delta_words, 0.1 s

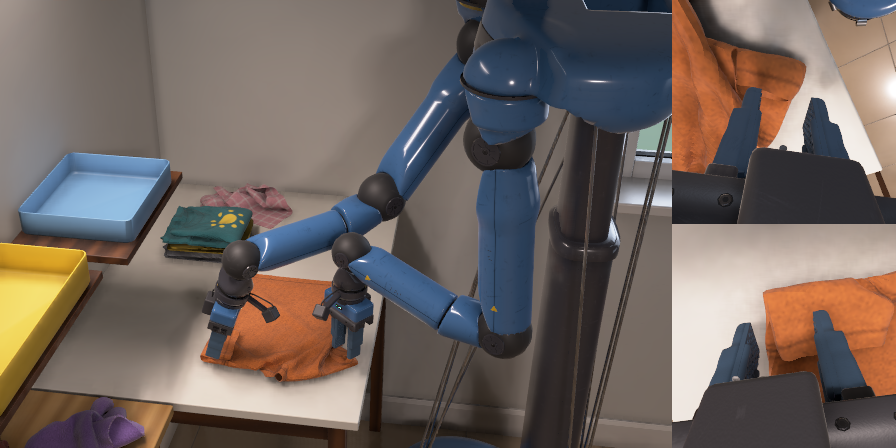R -236 1185 1517, -28 96 9, 15 -5 99, 44. L 25 1179 1501, -4 100 1, 66 3 -75, 35. Base. Camera 1232, 0 51 86, 100 0 0

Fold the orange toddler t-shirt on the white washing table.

R left 2 down 3 tipaway 0 L left 1 down 4
